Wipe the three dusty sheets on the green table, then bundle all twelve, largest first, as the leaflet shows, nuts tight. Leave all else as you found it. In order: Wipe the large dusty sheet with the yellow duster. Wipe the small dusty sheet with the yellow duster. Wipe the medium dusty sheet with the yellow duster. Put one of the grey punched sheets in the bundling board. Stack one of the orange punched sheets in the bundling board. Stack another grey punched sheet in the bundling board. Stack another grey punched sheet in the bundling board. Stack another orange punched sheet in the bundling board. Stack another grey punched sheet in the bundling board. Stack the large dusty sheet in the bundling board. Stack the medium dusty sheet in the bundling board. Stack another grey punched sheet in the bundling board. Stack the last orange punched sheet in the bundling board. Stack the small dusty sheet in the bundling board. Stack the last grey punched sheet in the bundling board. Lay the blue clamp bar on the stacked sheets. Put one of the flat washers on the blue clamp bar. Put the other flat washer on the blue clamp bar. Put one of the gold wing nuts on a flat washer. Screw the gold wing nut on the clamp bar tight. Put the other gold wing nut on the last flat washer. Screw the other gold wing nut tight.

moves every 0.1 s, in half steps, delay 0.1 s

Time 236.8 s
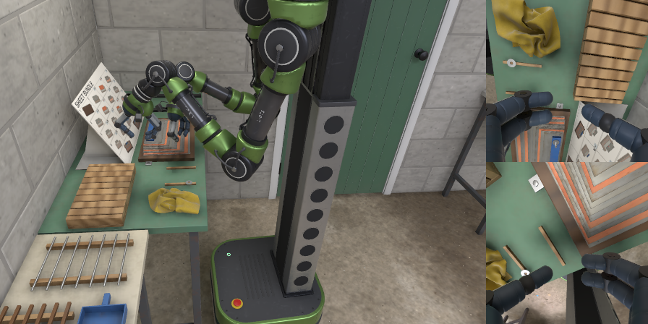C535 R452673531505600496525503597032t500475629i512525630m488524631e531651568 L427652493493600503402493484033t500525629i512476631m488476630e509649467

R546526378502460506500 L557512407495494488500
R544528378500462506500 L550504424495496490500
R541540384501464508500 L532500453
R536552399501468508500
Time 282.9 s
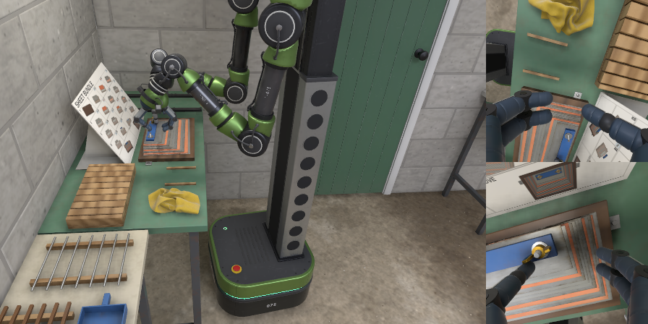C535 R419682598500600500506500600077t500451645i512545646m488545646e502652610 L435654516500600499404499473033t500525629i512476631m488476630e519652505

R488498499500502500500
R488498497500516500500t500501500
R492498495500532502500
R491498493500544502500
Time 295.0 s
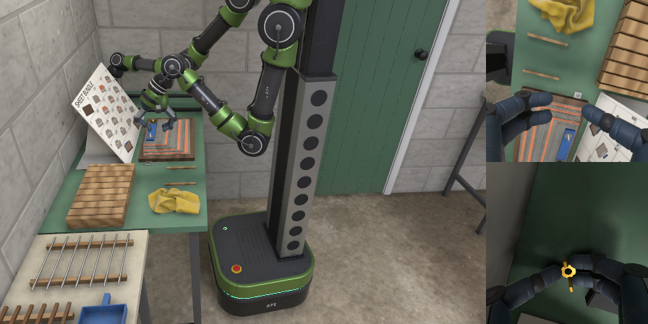C535 R352699643500600500583500556008t500486629i512511631m488512631e449631627 L435654516500600499404499473033t500525629i512476631m488476630e519652505

Rt500504497i500498498m500497497
Rt500505497i500496498m500496497
R504500500
Rm500495498
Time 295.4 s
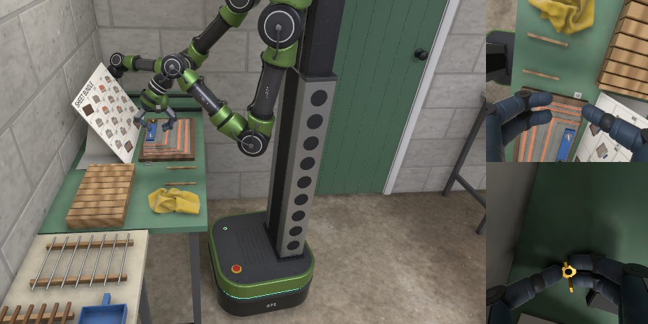C535 R352700643500600500583500556007t500487628i512511630m488512631e449631627 L435655516500600499404499473033t500525629i512476631m488476630e519652505

hold
hold
R502490498
R502480500
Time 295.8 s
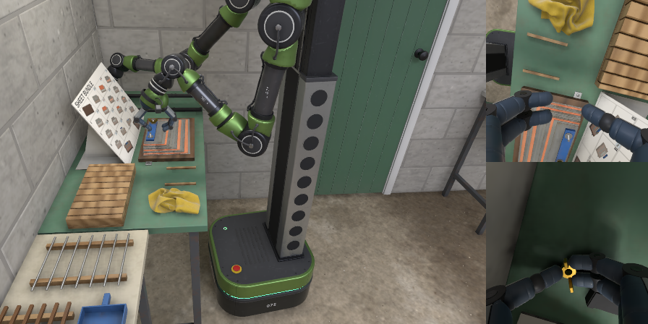C535 R352700643500600500583500556007t500487628i512511630m488511630e449631627 L435654516500600499404499473033t500525629i512476631m488476630e519652505

R506462501
R514448505
R537432507498496504500
R561422507497492506500
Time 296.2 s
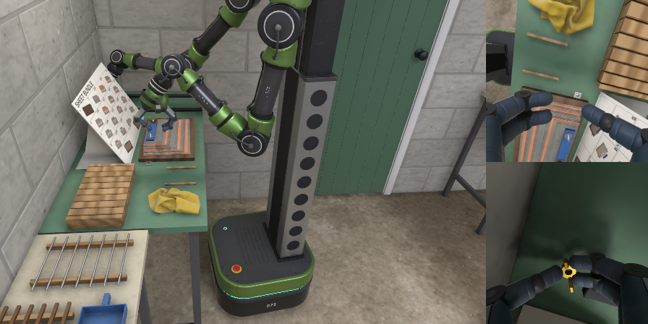C535 R353695644500600500583500556007t500487628i512511630m488511631e450632627 L435654516500600499404499473033t500525629i512476631m488476630e519652505

R590426501493484509500
R610436491491478513500
R620446476489472515500
R621452462491470515500
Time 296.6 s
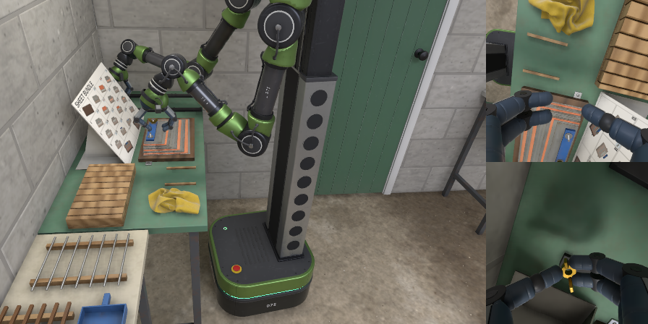C535 R363684644495600498579505561007t500487628i512511630m488511631e463640626 L435654516500600499404499473033t500525629i512476631m488476630e519652505

R614456444493466515500
R607462429493462515500
R593470410495460512500
R582476397499458510500
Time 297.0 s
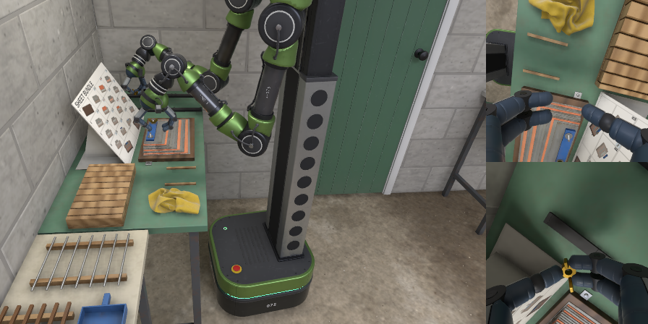C535 R385675636486599491564516575007t500487628i512511630m488511631e480648621 L435654516500600499404499473033t500525629i512476631m488476630e519652505

R567482384503458508500
R556488377504456506500
R546492374506458503500
R542494372506458501500
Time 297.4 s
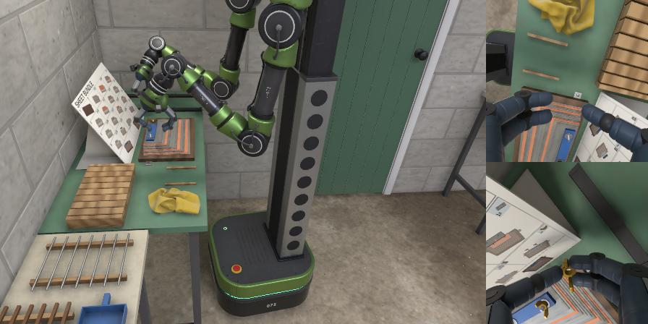C535 R396672620482598488546519587007t500487628i512511630m488511631e491651614 L435654516500600499404499473033t500525629i512476631m488476630e519651505

R539496370508458499500
R537496370510458497500
R537494370509460493500
R539492370511460491500
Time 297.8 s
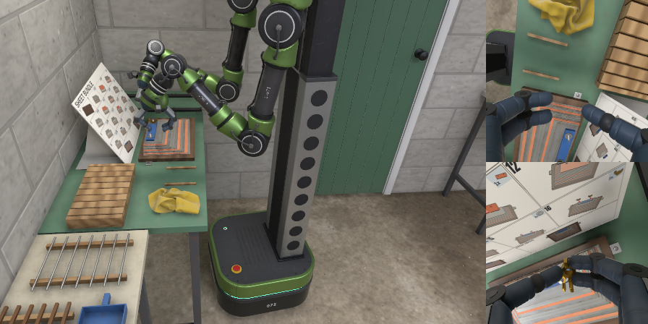C535 R403671595485598489519513597007t500487628i512511630m488511631e494652610 L435654516500600499404499473033t500525629i512476631m488476630e519652505

R544490372511460489500
R548488376513460489500
R549490386513462487500
R546496400511466487500
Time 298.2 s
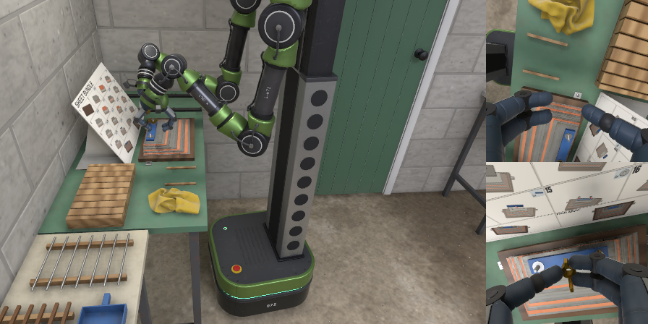C535 R411670573493600495496505600007t500487628i512511630m488511631e491651607 L435655516500600499404499473033t500525629i512476631m488476630e519652505

R534516431507476491500
R521534462
R509532487500494498500
hold
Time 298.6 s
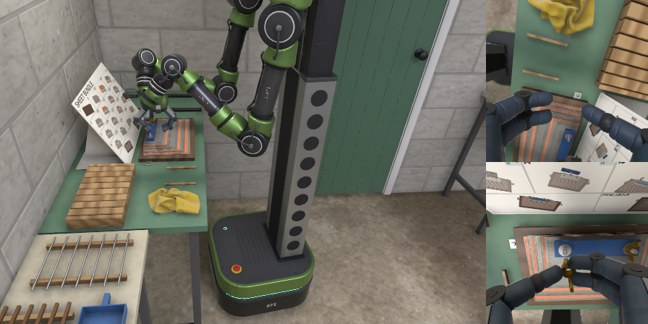C535 R416671560499600500481500598007t500487628i512511630m488511631e489651603 L435655515500600500404499473033t500525629i512476631m488476630e519652505

Rt500504499i500497499m500495497
hold
hold
R502502498
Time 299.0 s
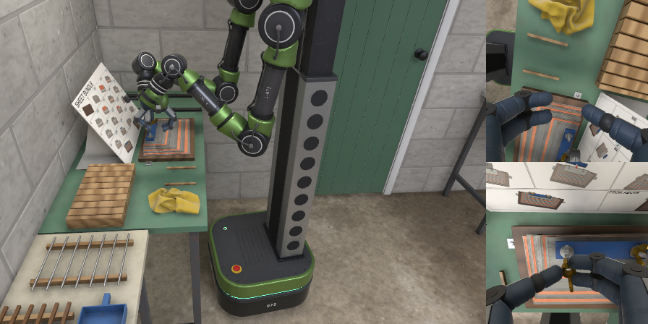C535 R417674559499600499480500598007t500487629i512511630m488511631e489651603 L435654516500600500404499473033t500525629i512476631m488476630e519652505

R502506498
R502510500
R502512500
R502512500502500500500
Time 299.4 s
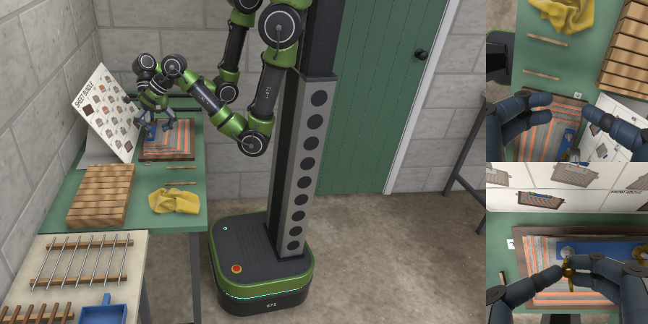C535 R417675559499600499480500598007t500487629i512511630m488511631e490651603 L435654516500600500404499473033t500525629i512476631m488476630e519652505

R502514500
R502512498
R502512500
R502512500
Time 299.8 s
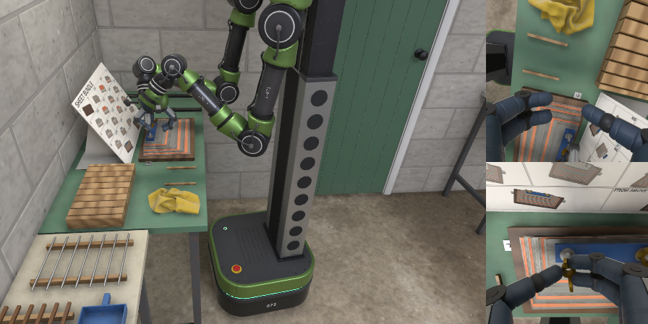C535 R417678559500600500479500598007t500487629i512511630m488511631e490651604 L435655516500600500404499473033t500525629i512476631m488476630e519652505

R502514500
R502514500
R502512498
R502512500502500500500
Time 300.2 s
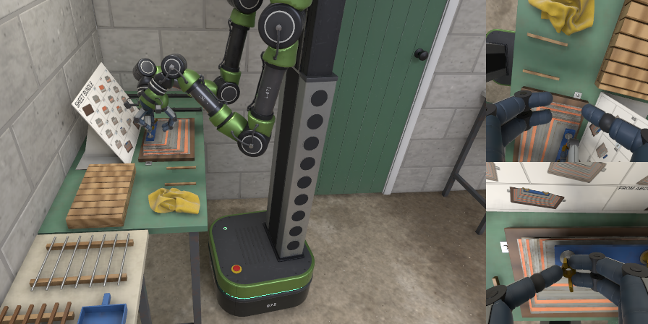C535 R417680559500600500480500598007t500487629i512511630m488511631e491651604 L435654516500600500404499473033t500525629i512476631m488476630e519652505

R502512500
R502512500
R502512500
R502514500
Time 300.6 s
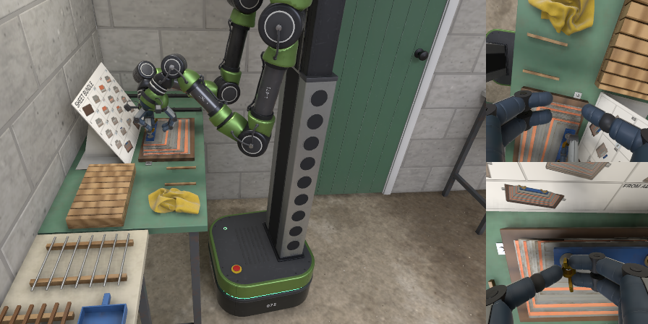C535 R417683559500600501480499598007t500487629i512511630m488511631e491651604 L435655516500600500404499473033t500525629i512476631m488476630e519652505

R502514500
R502514500
R502512500
R502510500
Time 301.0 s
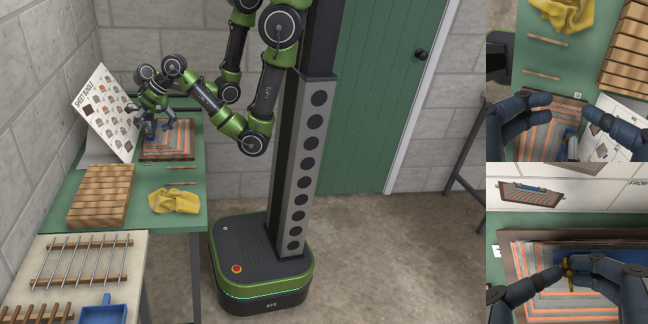C535 R417685559500600501480499598007t500487629i512511630m488512631e492651604 L435654516500600500404499473033t500525629i512476631m488476630e519652505

hold
hold
R500500500
R502498500
hold
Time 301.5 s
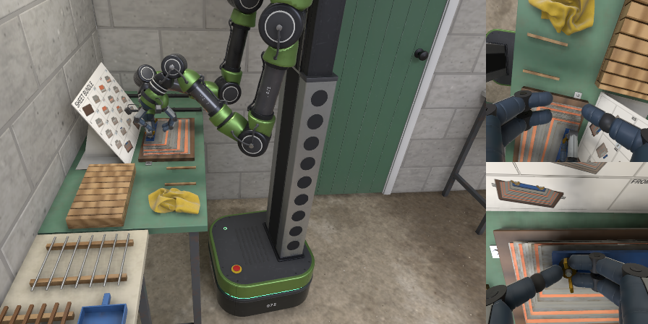C535 R417686559500600501480499598007t500487629i512511630m488512630e492651604 L436655516500600500404499473033t500525629i512476631m488476630e519651505

hold
R502500500
hold
Rt500504498i500497499
R502498500t500502499i500499500m500497499
R502494500t500499500i500501500m500501500
R504490500t500498500i500502500m500502500
R506484501t500497500i500503500m500503500
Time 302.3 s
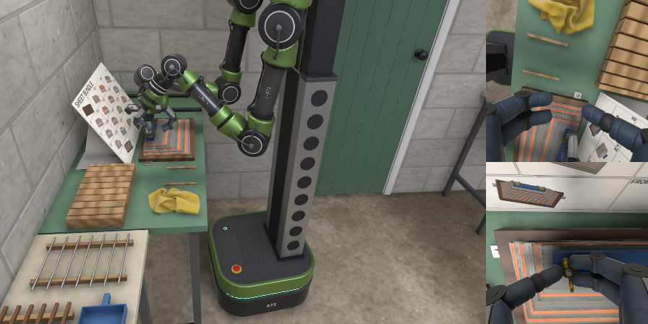C535 R417686559500600501480499598008t500486629i512511631m488512631e492651604 L435654516500600500404499473033t500525629i512476631m488476630e519652505

R519480506498512500500t500496500i500504500m500504500
R533480515498526500500t500491500i500511500m500509500
R544484524500538500500t500483500i500518500m500517500
R547486532500544500500t500477511i500523510m500523510
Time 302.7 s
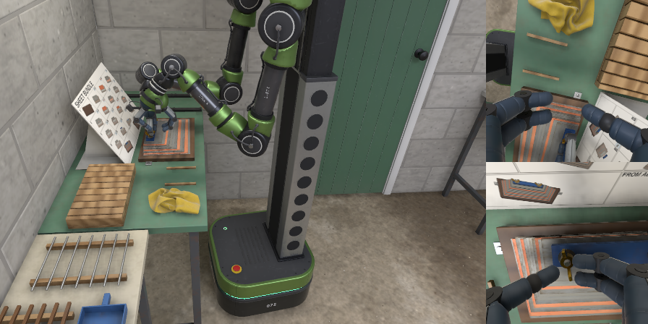C535 R419683560500600501483499599015t500483629i512515631m488516631e495652605 L435655515500600500404499473033t500525629i512476631m488476630e519652505

R543492539500546500500t500480515i500520514m500520514
R538496543498546500500m500513512
R526498546500546500500t500492507i500508507m500507507
R516498547500544500500t500496503m500504503
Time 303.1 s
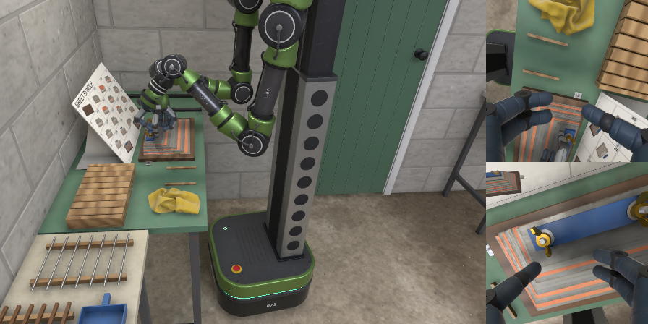C535 R427681566500600500512500599067t500457643i512541643m488541643e507652609 L436654516500600500404499473033t500525629i512476631m488476630e519652505

R503500542500544500500
R495500537500544500500
R486500525500546502500
R479500514500546502500
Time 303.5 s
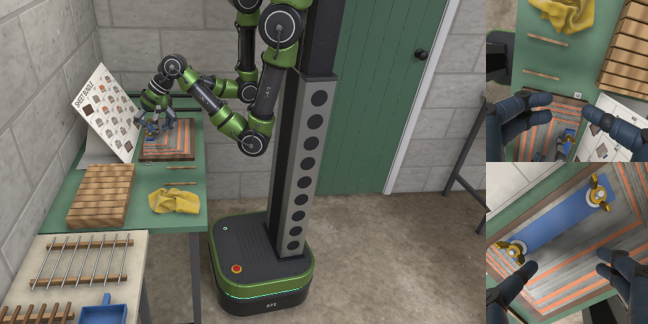C535 R428681573501600499538500593074t500454646i512545647m488545646e514652611 L435654516500600500404499473033t500525629i512476631m488476630e519651505

R476502500500538502500
R477502490500526500500
R485500489500514500500
R493500493
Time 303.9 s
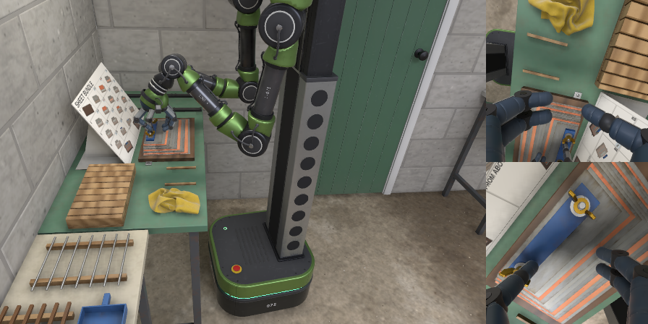C535 R424682575500600499558501581074t500454646i512545647m488545646e514652611 L435655516500600500404499473033t500525629i512476631m488476630e519651505

R498498496500502502500
hold
R502498500
hold
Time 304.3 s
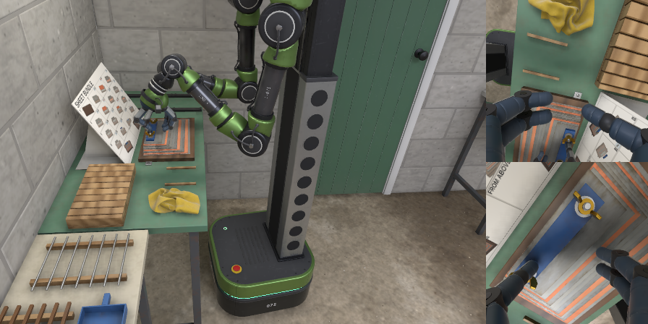C535 R423682574500600499561501580074t500454646i512545647m488545646e513652611 L435654516500600500404499473033t500525629i512476631m488476630e519652505

hold
hold
R502500502
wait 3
R516498497
R528496494502502498500
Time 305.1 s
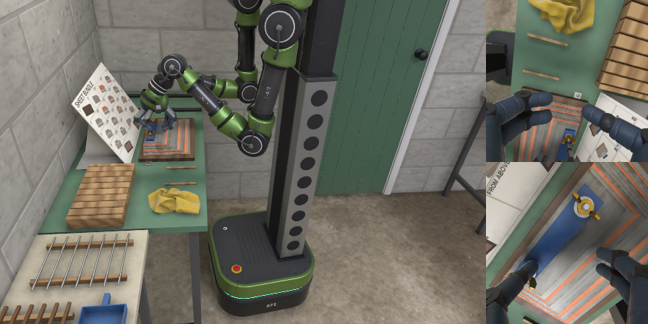C535 R423682574500600499561501580074t500454646i512545647m488545646e513652611 L435654516500600500404499473033t500525629i512476631m488476630e519652505

R537496483
R534498473
R523500462500500500500
R508500457
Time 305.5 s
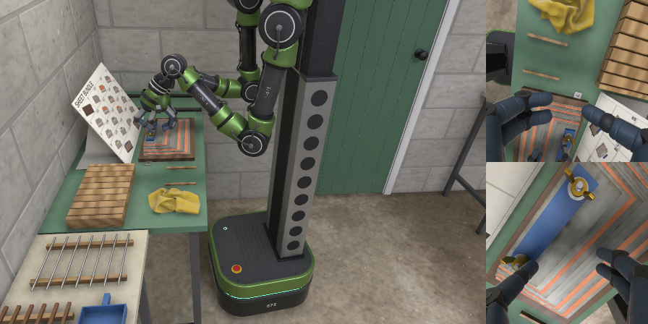C535 R428681571500600500562499579073t500454646i512545647m488545646e516652613 L435654516500600499404499473033t500525629i512476631m488476630e519651505

R490500457
R473500464
R462500479t500497499
R457498495t500496499
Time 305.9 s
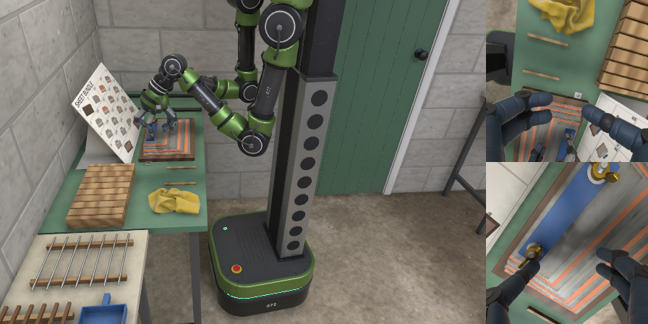C535 R426682564500600500561500579072t500456646i512545647m488545646e513652612 L436654516500600500404499473033t500525629i512476631m488476630e519651505

R461498515
R468498529t500496500
R485500539
R502498544
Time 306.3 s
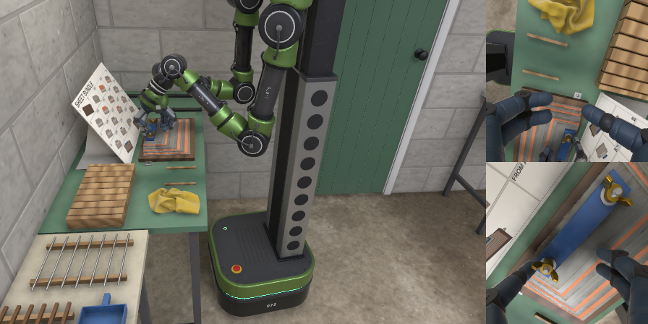C535 R420682567501600500561500579077t500451645i512545647m488545646e507652610 L435655515500600500404499473033t500525629i512476631m488476630e519651505

R519498541t500501500
R533500531t500503500
R543500514t500505501
R546500500t500506501
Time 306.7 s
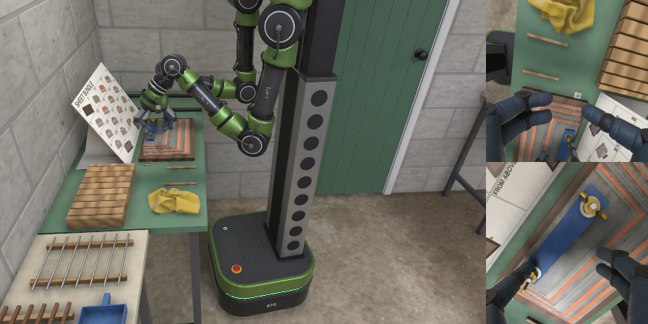C535 R422682573500600500561500579080t500448645i512545647m488545646e511652611 L435655515500600500404499473033t500525629i512476631m488476630e519652505

R545500480t500507501
R537500463
R516498455
R498500452
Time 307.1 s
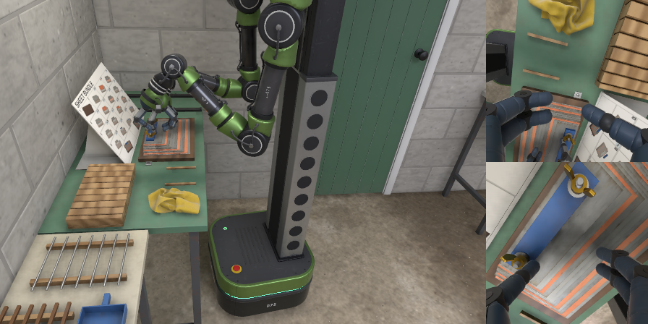C535 R429682570500600500562500579071t500456646i512545647m488545646e516652613 L436654516500600499404499473033t500525629i512476631m488476630e519652505

R479500460t500498500
R466500473t500496499
R459500491
R458498507t500495499
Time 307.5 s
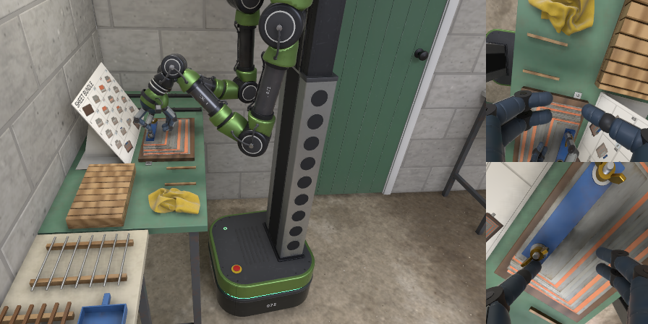C535 R426682564500600500561500579070t500458646i512545647m488545646e511652612 L436655516500600500404499473033t500525629i512476631m488476630e519651505

R468498525t500495500
R477498538
R495498543
R512498543
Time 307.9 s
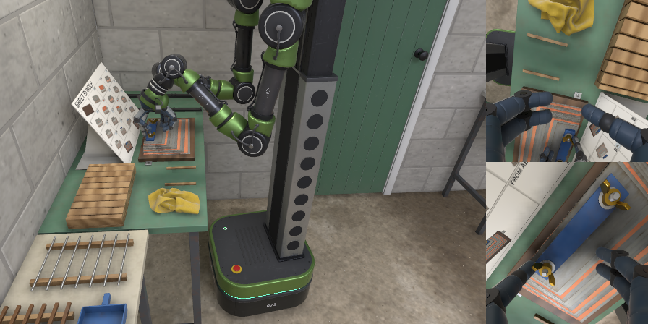C535 R419682568501600500561500579077t500451645i512545647m488545646e507652610 L435655515500600500404499473033t500525629i512476631m488476630e519652505

R529500534
R540500523t500503500
R545500504t500505500
R545500488
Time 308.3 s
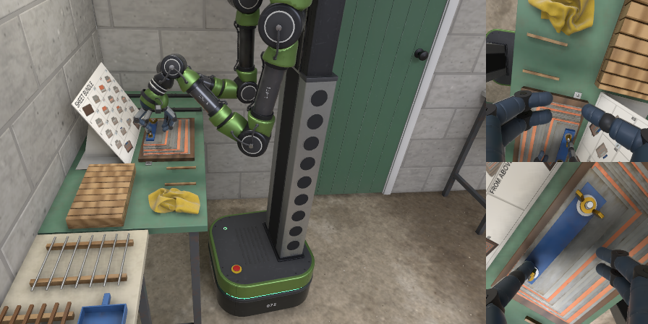C535 R423682573500600500561500579079t500448645i512545647m488545646e512652611 L435655516500600500404499473033t500525629i512476631m488476630e519652505

R540502469t500506501
R527500458
R504498452
R486500455
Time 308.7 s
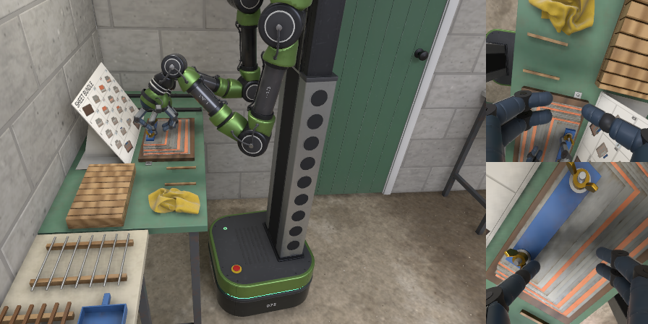C535 R429682569500600500562500579071t500457646i512545647m488545646e516652613 L436654516500600499404499473033t500525629i512476631m488476630e519652505

R469500466t500497500
R460500483t500496500
R458498501t500495499
R463498519t500495499
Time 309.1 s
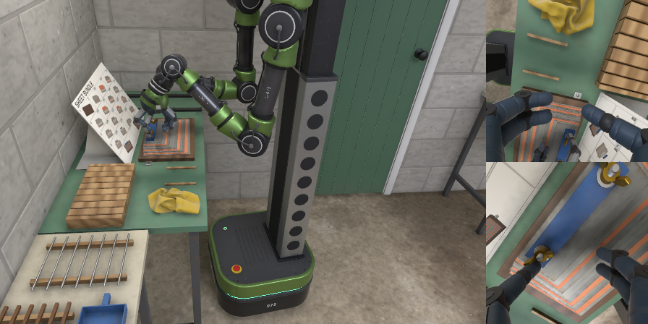C535 R424682564501600500561499579071t500457646i512545647m488545646e510652611 L435655515500600500404499473033t500525629i512476631m488476630e519651505

R475498534t500495499
R490500543t500497500
R506498544
R521498538
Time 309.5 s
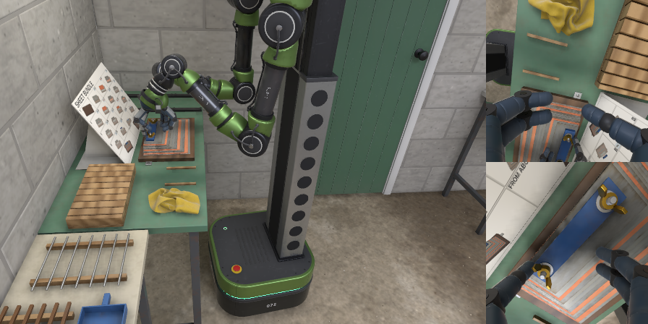C535 R420682568501600500561500579077t500450645i512545647m488545646e508652610 L435655515500600500404499473033t500525629i512476631m488476630e519652505

R536500525t500503500
R545500512500498500500t500504500
R544500494500492500500t500506500
R538500479500482500500t500506500
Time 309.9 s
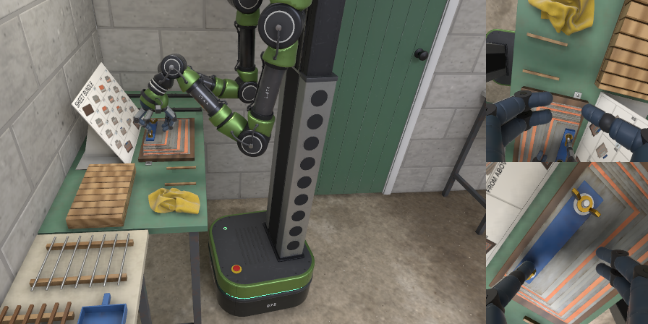C535 R424682574500600500561500579079t500449645i512545647m488545646e513652611 L435655516500600500404500473033t500525629i512476631m488476630e519651505

R523500466500468498500t500505500
R501500462502460500500t500502501
R479500462500456500500
R467500467500454500500t500495501
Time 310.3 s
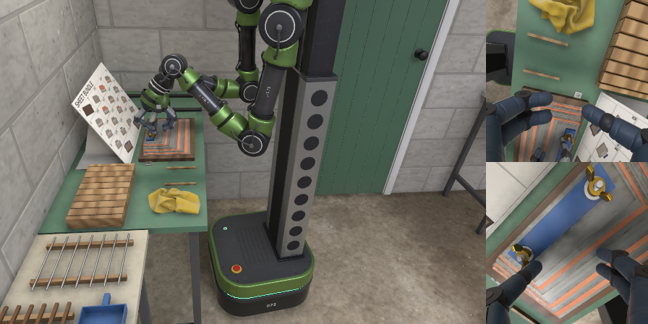C535 R427682569500600500547500588068t500460645i512545647m488545646e514652612 L436654516499600499404499473033t500525629i512476631m488476630e519651505

R460500477500454500500t500491500
R461500485500454500500t500487500
R471500492500456500500t500483500
R480500500500456500500t500479500
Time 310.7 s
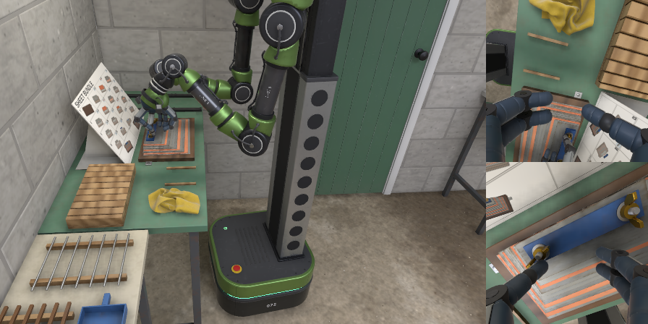C535 R422682567500600500522500598061t500467645i512545647m488545646e505652609 L436654516499600499404499473033t500525629i512476631m488476630e519651505

R490500505500458500500t500476500
R497500506500460500500t500475499
R500500504500472500500t500480498
Rt500487498
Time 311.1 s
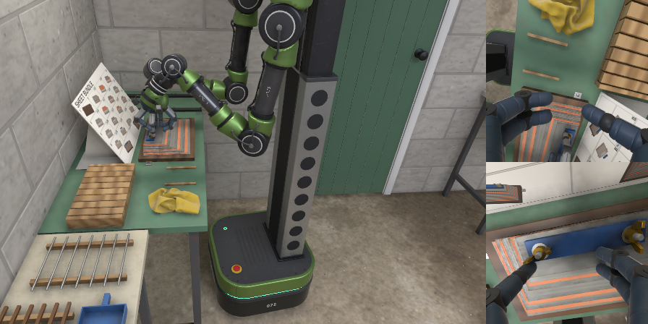C535 R421682568500600500499500600076t500451646i512545647m488545646e500652608 L436654516500600499404499473033t500525629i512476631m488476630e519652505

R504498502t500502500
Rt500511501
Rt500512501
Rt500509501
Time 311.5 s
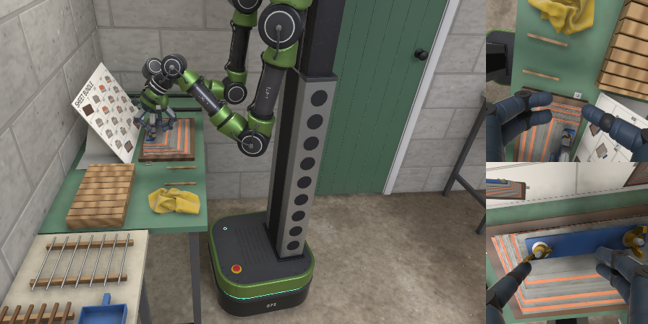C535 R421682568500600500493500600083t500445645i512545647m488545646e499652607 L435654515500600500404499473033t500525629i512476631m488476630e519652505

hold
hold
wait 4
R494498499502500502500
R488498497502502502500
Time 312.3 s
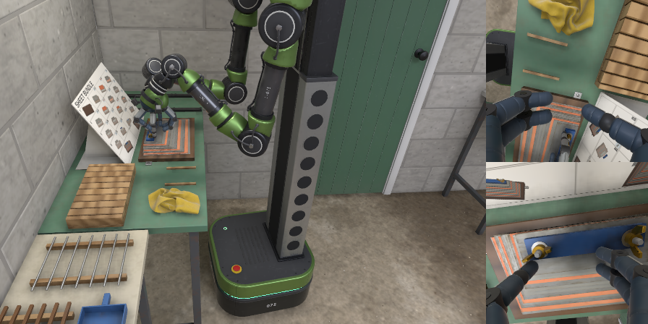C535 R421682568500600500493500600074t500454645i512545647m488545646e499652607 L435654516500600500404499473033t500525629i512476631m488476630e519652505

R488498495502514502500
R491498493500528500500
R491498493500540502500t500499500
R489498493500546502500
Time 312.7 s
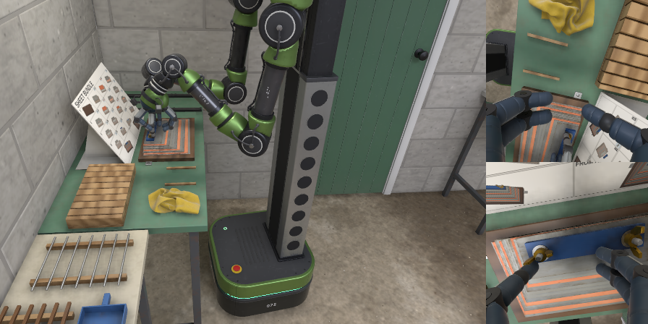C535 R420682568500600501498499600073t500454646i512545647m488545646e499652607 L436654516499600500404499473033t500525629i512476631m488476630e519651505

R488498497500548502500
R488498499498548502500t500498500
R486498503498550502500
R487498507500550502500t500498500
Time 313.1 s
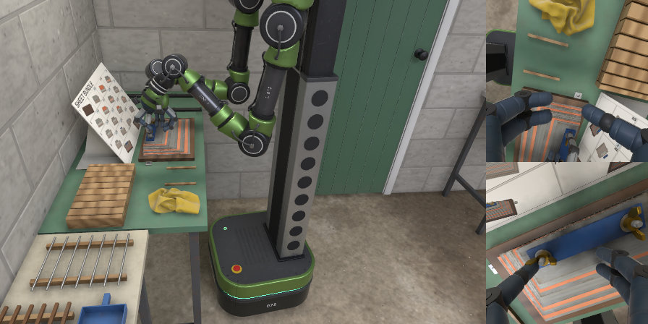C535 R420682567501600501522499597073t500454645i512545647m488545646e502652608 L436654515499600500404499473033t500525629i512476631m488476630e519651505

R487498511500552502500
R487498517500552504500t500498500
R490498519500552504500
R492498523500554504500
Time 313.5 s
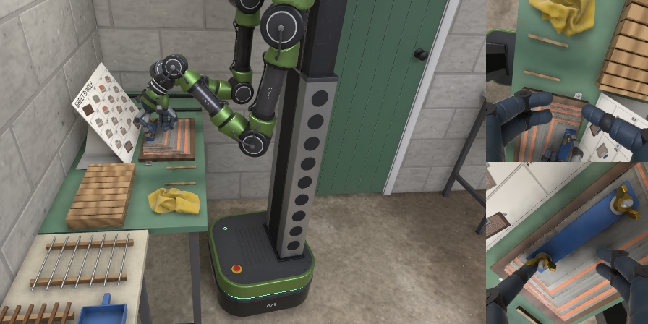C535 R421682566502600500543499590075t500452645i512545647m488545646e506652609 L436654515499600500404499473033t500525629i512476631m488476630e519651505

R494498523500554504500t500502500
R492498523502554504500t500504500
R490498525502542504500t500507500
R486498527t500509500
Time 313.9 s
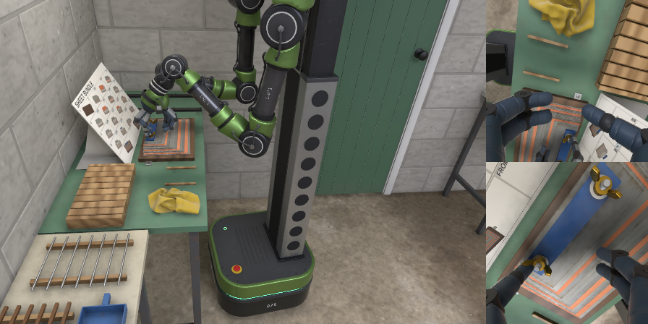C535 R423682567502600500566499576081t500447645i512545647m488545646e510652611 L436654515499600500404499473033t500525629i512476631m488476630e519651505

Rt500511500
Rt500512500
Rt500514500
Rt500516500
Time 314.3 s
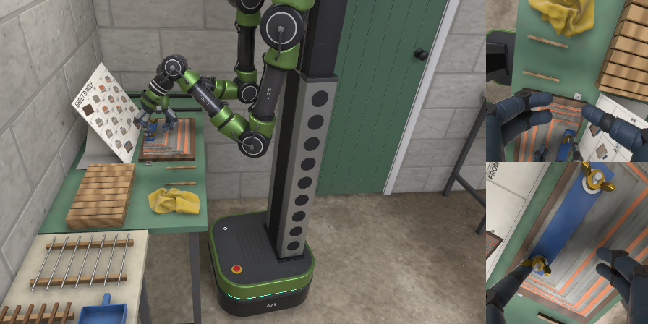C535 R424682567501600500569499572082t500446645i512545647m488545646e511652611 L436654514499600500404499473033t500525629i512476631m488476630e519651505

Rt500517500
Rt500518500
R481498534t500520500
R479498538t500521500
R479498540t500522499
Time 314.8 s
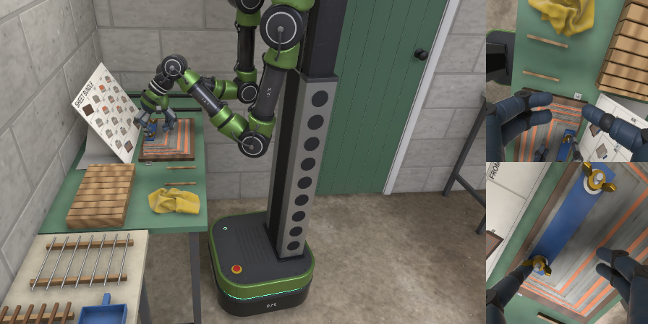C535 R424682567502600500569499573081t500447645i512545647m488545646e511652611 L436654515499600500404499473033t500525629i512476631m488476630e519651505

Rt500523499
Rt500524499
Rt500526499
Rt500527498
Rt500528498
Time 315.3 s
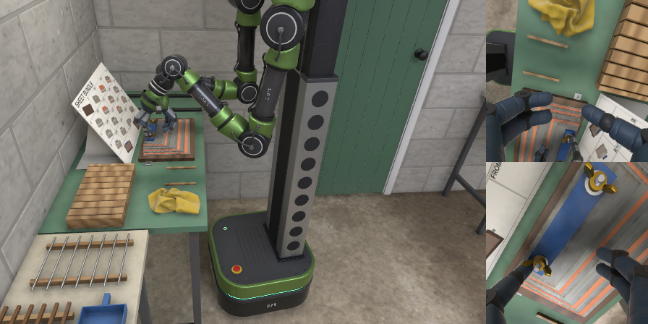C535 R423682567502600499568499574081t500447645i512545647m488545646e511652611 L436654514499600500404499473033t500525629i512476631m488476630e519651505

R481498536t500529498
R484498527t500530498
R487498517t500531497
R491500507t500531497
R496500500
